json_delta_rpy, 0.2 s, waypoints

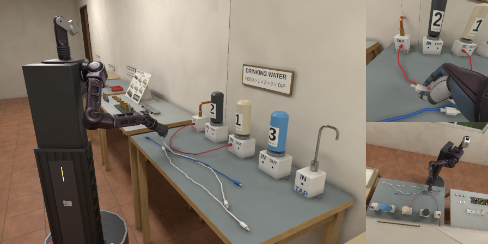R 74 -510 64, 54 4 -84, 9 -100 0, 5, tips 13 26 105, 14 49 106, 5 38 52, -8 36 47, -18 35 43. Base. Camera -1390 -686 636, 95 4 -32, 4 -100 -1

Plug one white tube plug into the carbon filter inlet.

{"arm": {"position": {"x": 5.5, "y": -30.5, "z": 2.6}, "rotation": {"roll": -0.3, "pitch": -1.1, "yaw": -11.0}, "grip": 0.00, "thumb": {"thumb_x": 3.0, "thumb_y": 16.0, "thumb_z": -6.0}, "index": {"index_x": 1.0, "index_y": -15.0, "index_z": -5.9}, "middle": {"middle_x": 0.0, "middle_y": 0.0, "middle_z": -0.1}, "ring": {"ring_x": -0.1, "ring_y": -0.4, "ring_z": 0.2}, "little": {"little_x": 0.6, "little_y": -0.8, "little_z": 0.6}}, "base": {"forward": -0.4, "left": -0.2, "turn_left": 0.0}}
